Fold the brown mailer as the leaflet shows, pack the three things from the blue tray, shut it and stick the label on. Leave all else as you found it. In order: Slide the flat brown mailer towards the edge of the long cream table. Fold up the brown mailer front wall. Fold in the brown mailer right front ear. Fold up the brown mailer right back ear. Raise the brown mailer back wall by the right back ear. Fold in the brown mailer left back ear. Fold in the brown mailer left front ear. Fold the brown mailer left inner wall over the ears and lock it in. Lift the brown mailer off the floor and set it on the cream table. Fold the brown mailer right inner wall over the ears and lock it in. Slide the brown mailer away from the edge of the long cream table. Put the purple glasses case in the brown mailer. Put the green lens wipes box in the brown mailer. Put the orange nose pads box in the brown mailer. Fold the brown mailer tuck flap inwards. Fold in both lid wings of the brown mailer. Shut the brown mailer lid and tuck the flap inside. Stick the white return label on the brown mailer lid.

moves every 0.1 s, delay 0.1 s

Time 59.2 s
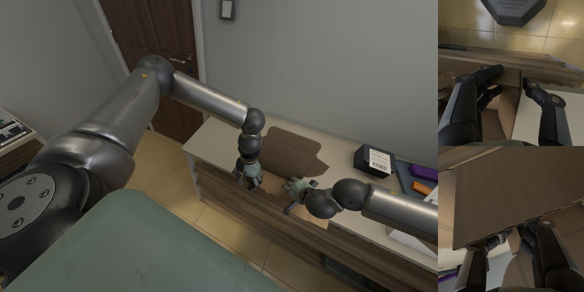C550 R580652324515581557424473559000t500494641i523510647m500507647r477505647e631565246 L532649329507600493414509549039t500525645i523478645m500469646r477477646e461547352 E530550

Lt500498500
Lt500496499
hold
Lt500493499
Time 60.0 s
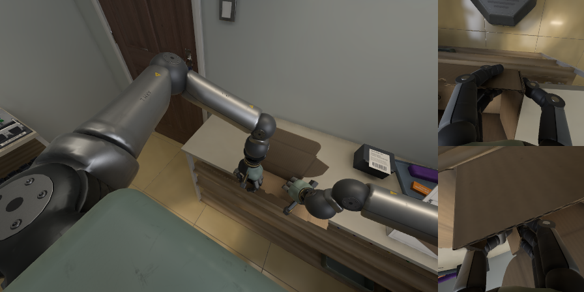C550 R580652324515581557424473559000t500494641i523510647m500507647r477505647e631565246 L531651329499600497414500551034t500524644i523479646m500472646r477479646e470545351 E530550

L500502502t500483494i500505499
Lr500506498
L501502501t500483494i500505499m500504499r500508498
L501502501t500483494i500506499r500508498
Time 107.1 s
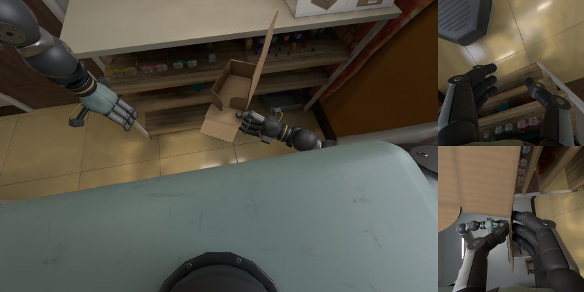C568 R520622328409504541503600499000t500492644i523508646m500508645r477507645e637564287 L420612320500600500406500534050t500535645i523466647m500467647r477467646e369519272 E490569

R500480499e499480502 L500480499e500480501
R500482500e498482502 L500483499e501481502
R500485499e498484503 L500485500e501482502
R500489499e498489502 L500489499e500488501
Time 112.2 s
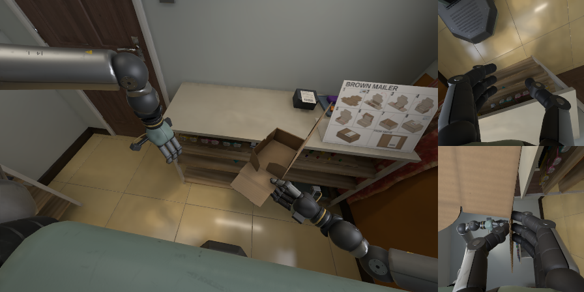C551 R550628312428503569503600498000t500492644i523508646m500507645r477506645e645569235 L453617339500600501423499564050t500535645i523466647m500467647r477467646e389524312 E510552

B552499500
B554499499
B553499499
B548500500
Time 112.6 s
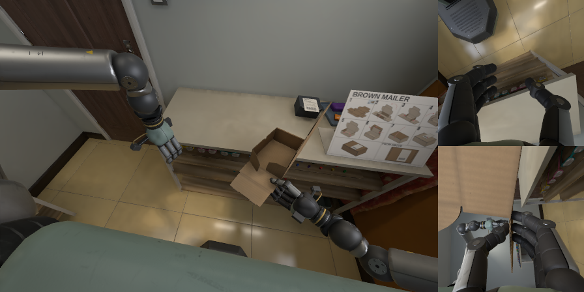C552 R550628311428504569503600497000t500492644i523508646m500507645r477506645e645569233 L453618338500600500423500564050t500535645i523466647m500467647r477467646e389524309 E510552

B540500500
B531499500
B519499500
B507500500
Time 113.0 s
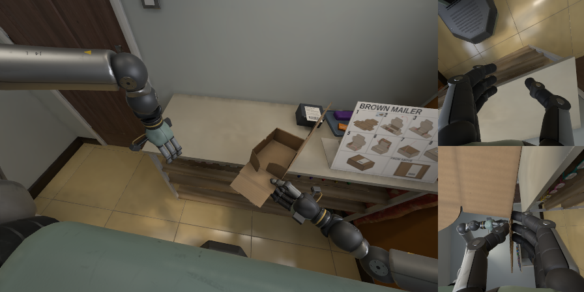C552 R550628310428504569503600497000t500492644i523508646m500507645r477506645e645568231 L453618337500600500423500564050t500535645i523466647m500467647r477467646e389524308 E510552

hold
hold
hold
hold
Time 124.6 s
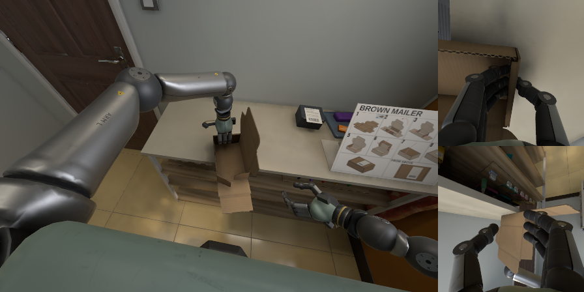C552 R570640308448556564426509433044t500468645i523530646m500530647r477530646e646552215 L509648379504600501486500599004t500512645i523491646m500490646r477490646e453550333 E510552

R509497516477510511500 L493500490500481501500t500481491i500510496m500512495
R510498516477510511500 L493500490500481500500
R508498516477509511500 L493500489499482500500e490500500
R508498516477509512500 L492500487499481500500e491493501
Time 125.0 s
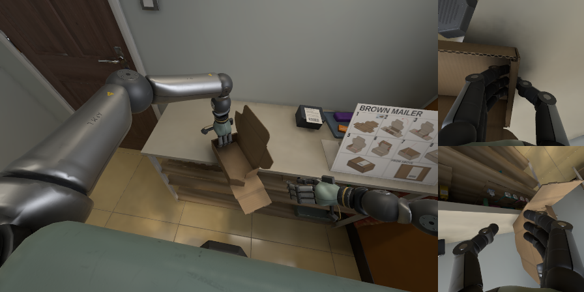C552 R575639315446568551419475447044t500468645i523530646m500530647r477530646e647553220 L507648376503600502460500592004t500512645i523490646m500490646r477490646e447552334 E510552

R509498516477510511500 L492500486500481501500
R509499516477509511500 L492500484500481501500
R508499517477509511500e498505534 L493500483500481500500
R508499517478509511500e496504533 L492500483500482500500e489496501
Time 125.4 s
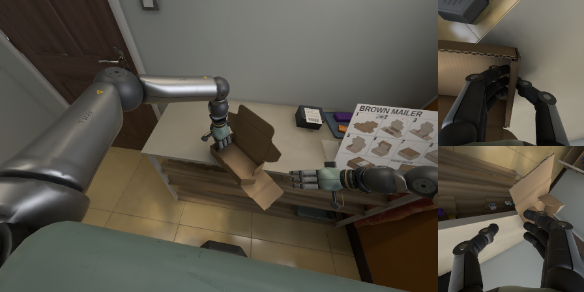C552 R579639322440573534420447472044t500468645i523530646m500530647r477530646e647556231 L504649370503600503436500576004t500512645i523490646m500490646r477490646e441551334 E510552

R509498517478509510500 L491500483499482501500e493494500
R508500514479509510500 L491500482499481501500e492497499
R505499509487505506500 L492500482500481500500
L492500482500481500500e492495500
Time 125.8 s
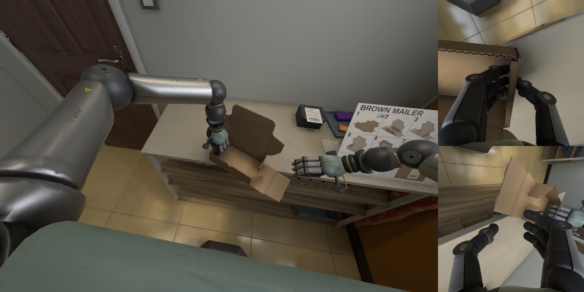C552 R583639329432571519428431503044t500468645i523530646m500530647r477530646e645558244 L501648363502600503417500556004t500512645i523491646m500490646r477490646e436549333 E510552

R498499498500500500500 L492500483500482501500
R499499498 L492500484500482501500
L494500488499485500500
L495500493499488500500
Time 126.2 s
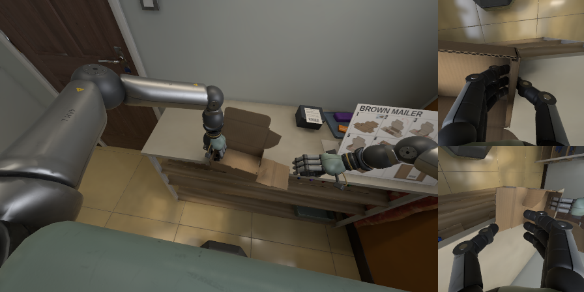C552 R584639329431570517430429507044t500468645i523530646m500530647r477530646e645558246 L498648356501600504405500531004t500512645i523491646m500490646r477490646e431549333 E510552

L497500497500493500500
hold
hold
hold
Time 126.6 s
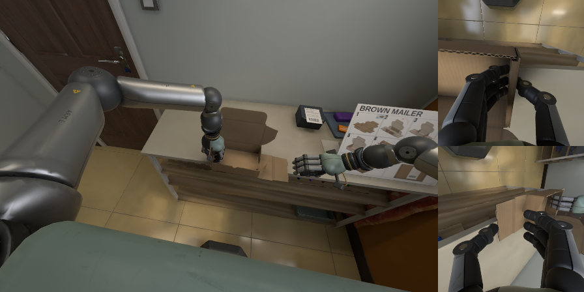C552 R584639329431570517430429507044t500468645i523530646m500530647r477530646e645558246 L497648354501600504402500520004t500512645i523491646m500490646r477490646e430550332 E510552

hold
hold
R498498499
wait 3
R479500502500501500500 L500500500t500490496i500505498m500506498r500506498
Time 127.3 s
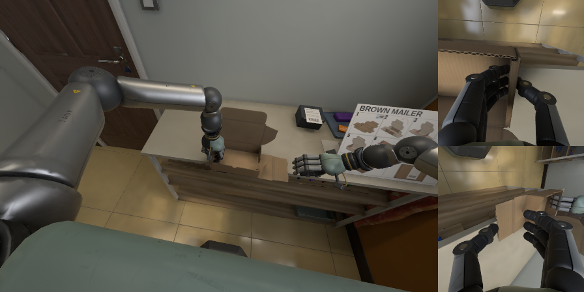C552 R583639329431570517430429507044t500468645i523530646m500530647r477530646e645558246 L497648354501600504402500520004t500512645i523491646m500490646r477490646e430550332 E510552

R459501504500502500500 L501501501500500501500t500499500i500501500m500501500r500501500
R450501505 L502501502t500501500i500499500m500499500r500499500
R451500505500502500500 L502501503
R452500505500502500500 L502502502499500501500t500500499i500499500m500499500r500499500e510498502
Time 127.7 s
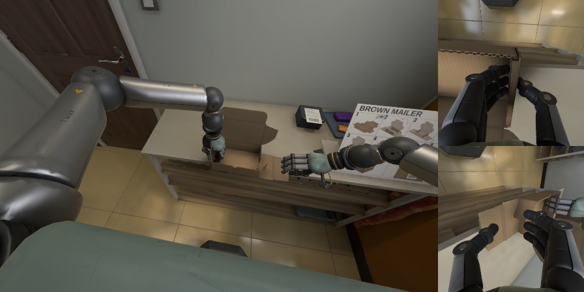C552 R570640331431570518430429508044t500468645i523530646m500530647r477530646e643561250 L497648355500600504402499520007t500514646i523490647m500490646r477489647e431550333 E510552

R455500504500502500500e491508522 L502501502t500500499i500498500m500498500r500499500e510494501
R471500502 L503499502t500504499i500495500m500495500r500495500e509493502
L502499502t500509500i500492500m500492500r500491500e508494502
R499499499e499502502 L501500501501500501500t500512500i500489500m500489500r500489500
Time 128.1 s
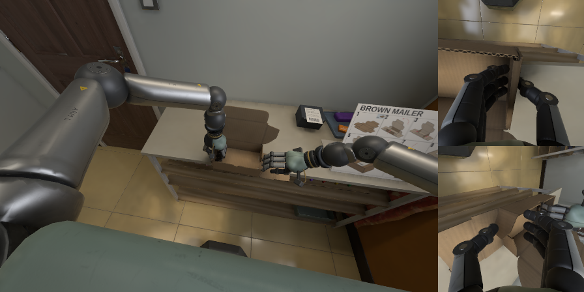C552 R553640333432571519430430510044t500468645i523530646m500530647r477530646e640564257 L499649356499600503402499520011t500515645i523487646m500487646r477487647e435547333 E510552

L502500502t500512500i500488500m500488500r500488500
L502501502500500501500t500511500i500488500m500488500r500489500
L502500503
R499500499 L501505501
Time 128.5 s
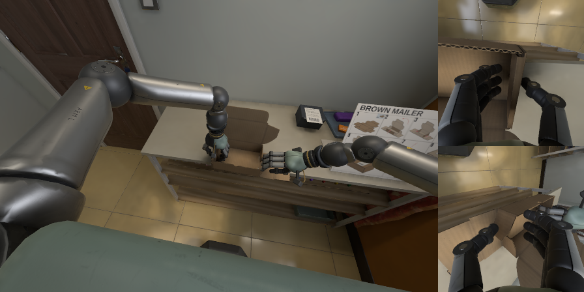C552 R552639333432571520430429510044t500468645i523530646m500530647r477530646e640564257 L500649357498600503402497520036t500528645i523474647m500474646r477474647e437547333 E510552

L500508500e506502501
L500509499
L500508499
L498507499
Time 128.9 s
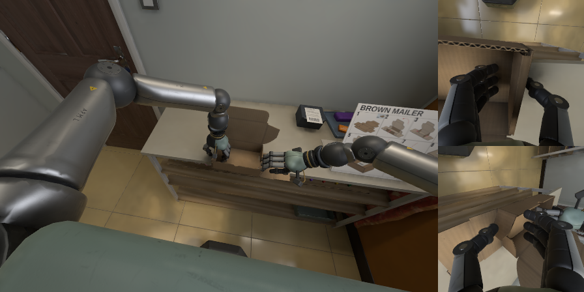C552 R552639333432571519430429510044t500468645i523530646m500530647r477530646e640564257 L501652358498600503402497520044t500532645i523471646m500470646r477471646e439548333 E510552

L498507499500500501500i500498501
Li500497502m500498501r500497501
hold
Li500496502m500497502r500496501
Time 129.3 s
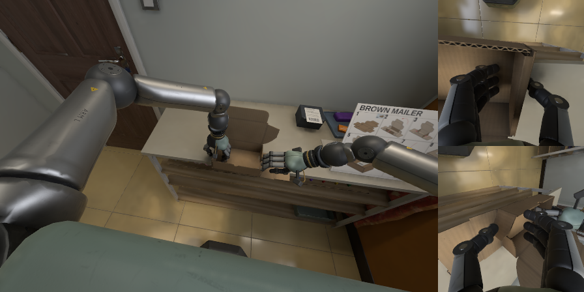C552 R553639333432571520430429510044t500468645i523530646m500530647r477530646e640564258 L501652358498600503402498521043t500532645i523472645m500471646r477472646e439548334 E510552

Li500495502
R496500504 Lm500496502r500495501
R490501512 Li500495502
R485501516 Li500494502
R482501517 Lm500496502r500496501
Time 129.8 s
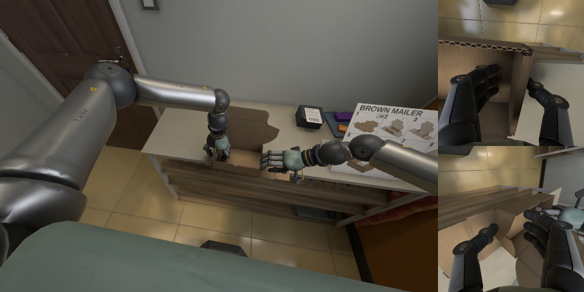C552 R551640336432571520430429510044t500468645i523530646m500530647r477530646e639565261 L501652359499600503402498520044t500532645i523471646m500471646r477470646e439548334 E510552

R480500514 Lm500495502
R478499509 L498507499i500493502
R477499503 Lr500496501
R477500498 Li500493502
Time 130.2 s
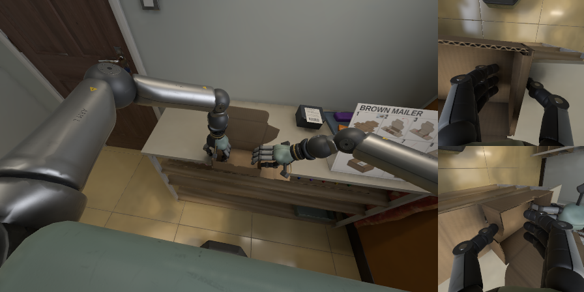C552 R543640341432571519430430510045t500468645i523530646m500530647r477530646e635568269 L501652358499600503402498521044t500532645i523471646m500470646r477470646e439548334 E510552

R479500495 Li500493502m500495502
R483499492e497501504
R497499496e500497501 Li500492502
R521500505 Lr500497501
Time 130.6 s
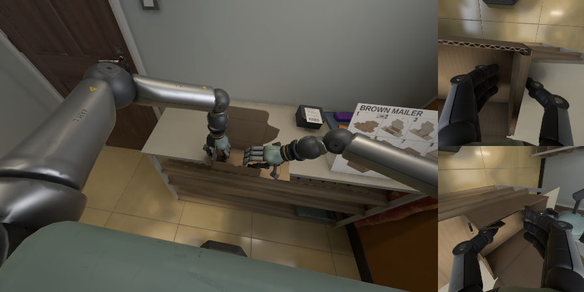C552 R534640340432571520430430510045t500468645i523530646m500530647r477530646e632569272 L501652358499600503402498521045t500532645i523470646m500470647r477469647e439548334 E510552

R539501506 Lm500495501
R545501498 Lr500498501
R545502490
R545503486 Li500492502
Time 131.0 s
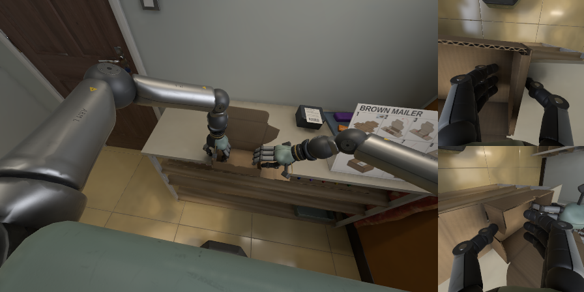C552 R548641340432571520430430510045t500468645i523530646m500530647r477530646e636567266 L501652358499600503402498521045t500532645i523470647m500470647r477469647e439548334 E510552

R543503485
R543503485 Lr500499500
R543504484
R544504484e508489479
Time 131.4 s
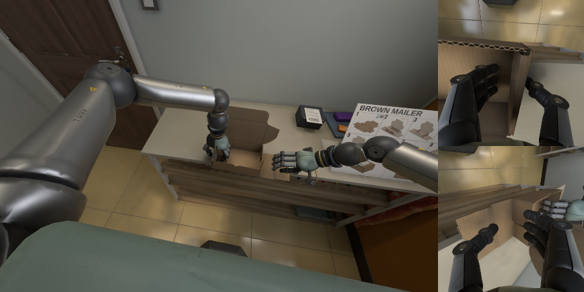C552 R567642335432570520430429510045t500468645i523530646m500530647r477530646e642563254 L501652359499600503402498521045t500532645i523470647m500470647r477469647e439548334 E510552

R533503488 Li500491502
R514500495
hold
hold
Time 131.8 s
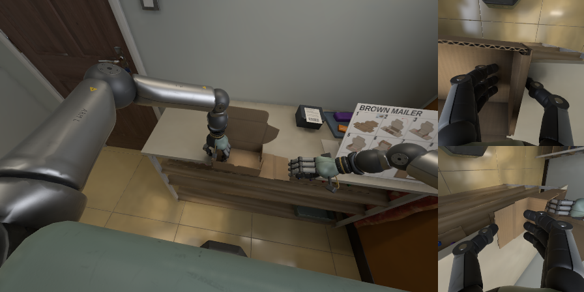C552 R581643330432570520430429510045t500468645i523530646m500530647r477530646e644560247 L500652359498600503402498521045t500532645i523470647m500470647r477469647e439548334 E510552

R499500500 Lr500500501
hold
R500500500 Lm500495501
R500501500 Li500490502
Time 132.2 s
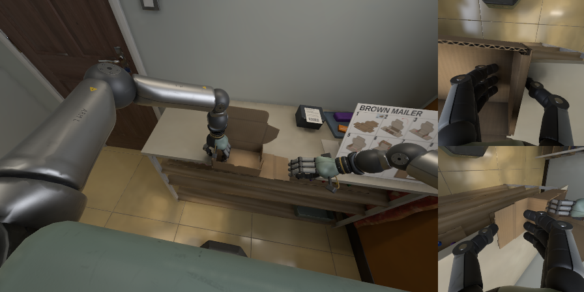C552 R581643330432570520430429510045t500468645i523530646m500530647r477530646e645560247 L500652359499600503402498521045t500532645i523470647m500470647r477469647e439548334 E510552

hold
R499500500 Lr500501500
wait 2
R500514501
R498527502
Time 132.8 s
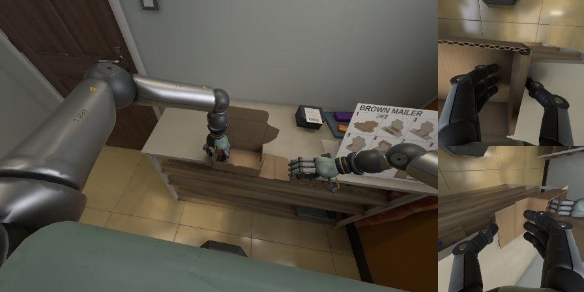C552 R581644330432570520430429510045t500468645i523530646m500530647r477530646e644560247 L500652359499600503402498521045t500532645i523470647m500469647r477469647e439548334 E510552

R490528503 Li500489502
R482519505
R476504505
R475489505
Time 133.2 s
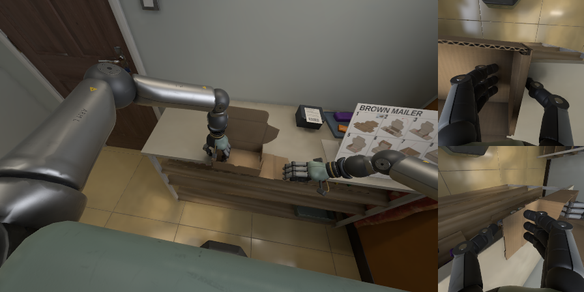C552 R577654331432570519430429510045t500468645i523530646m500530647r477530646e642565251 L500652359498600503402498521045t500532645i523470647m500470647r477469647e439548334 E510552

R482474505 Lr500502500
R489465505
R488461507500500499500
R482463508500500498500 Li500488502
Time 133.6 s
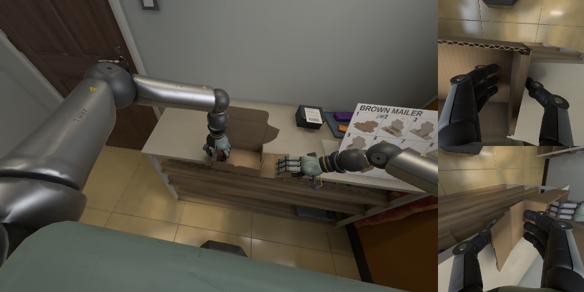C552 R570645333432571520430429510045t500468645i523530646m500530647r477530646e642564253 L501652359499600503402498521045t500532645i523470647m500469647r477469647e439548334 E510552

R475467510500500497500e496491518
R470472512499500496500e493490523
R466478514499500496500i500500501
R463484514499500496500
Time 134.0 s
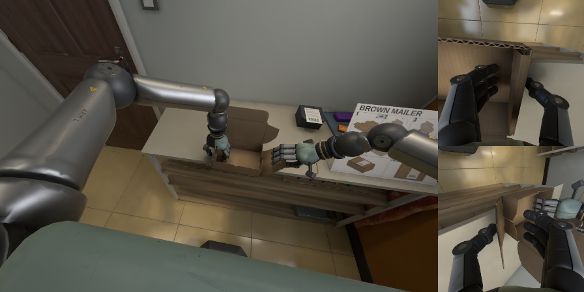C552 R560631337435574519427433511046t500467645i523530646m500530647r477530646e641559258 L500652359498600503402498521045t500532645i523470647m500469647r477469647e439548334 E510552

R463491514499500495500t500502500
R466497514499500496500
R473504511 Lr500503500
R481510509500500501500 Li500487502
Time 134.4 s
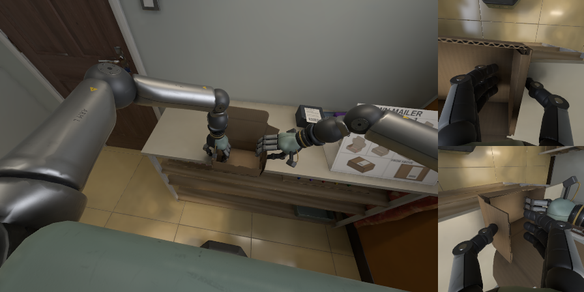C552 R545627343440578518423438512045t500467645i523530647m500530647r477530646e634559272 L501652359499600503402498521045t500532645i523470647m500469647r477469647e439548334 E510552

R489513506500500505500 Li500487501r500503499
R495515504500500507500
R499515503500500507500 Lr500501500
R501514502499500505500 Lr500498501
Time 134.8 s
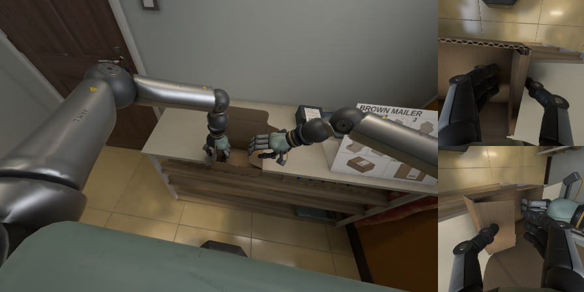C552 R540631346436575518426434512043t500469645i523530647m500530647r477530646e632563275 L500652359498600503402498521046t500532645i523469646m500469646r477472646e439548334 E510552

R500509500 Li500489502
R500505500500500501500t500496500 Li500490502m500496501r500498500
Rt500495501
Rt500494501 Li500491502r500498500
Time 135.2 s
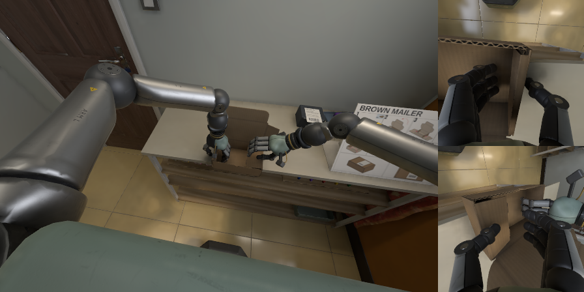C552 R540634347433572517429431513040t500472644i523530647m500530647r477530646e631565275 L501652359499600503402498521046t500532645i523468646m500469646r477471646e439548334 E510552

Rt500497501i500499500m500499500 Lm500497501r500498500
R498491500500500495500t500500501i500496500m500496500r500496500 Li500492503
R496476501500500487500t500503500i500497499m500497500r500498500e493476517
R497465502500501485500t500515496i500491498m500492498r500492499
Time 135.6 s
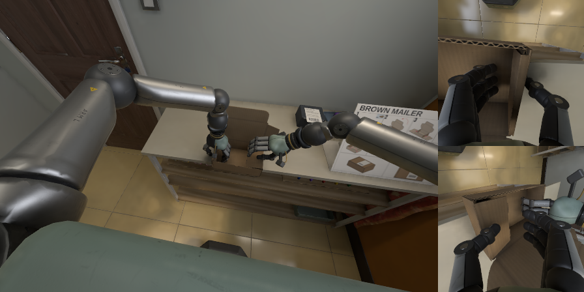C552 R540633347435574517427433513040t500472644i523529647m500529647r477530646e631564276 L500652359498600502402498521046t500532645i523468646m500469646r477470646e439548334 E510552

R502463503499501488500t500526490i500486496m500487496r500487497 Lr500499501
R519472500499500495500t500497501i500500501m500500501r500499500 Li500492503m500497502
R539482495501499503500m500504502 Lr500501500
R552494490502499508500r500506502 Li500493502
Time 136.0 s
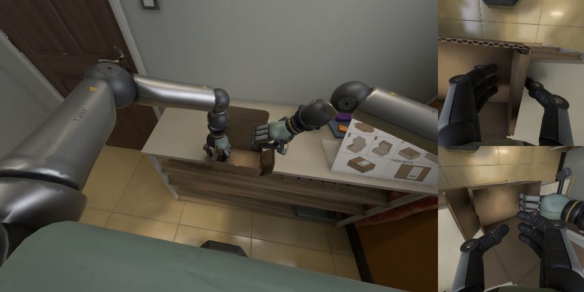C552 R543619348448584517417446514015t500487640i523519645m500520645r477520645e630553280 L501652358499600502402498521046t500532645i523468647m500469647r477468647e440548334 E510552

R554503488502499509500i500503500 Lm500498501
R551514488501500507500
R545522489501500506500e513505470 Li500492502
R534534493501500504500e507507483 Li500492502
